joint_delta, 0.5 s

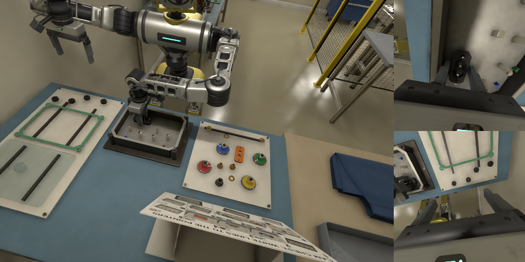R joints 125 79 -89 127 -64 115 -124, 282 -319 258, 0 -5 -100, -5 -100 5, 110. L joints 86 3 -96 99 85 -84 5, 332 -70 35, 0 0 -100, 100 -4 0, 43. Torso joints 404. Base. Camera 873 196 692, -63 -3 -77, -17 98 11

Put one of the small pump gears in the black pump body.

R500499500500500500501500 L527514532516531472497500 B500500500
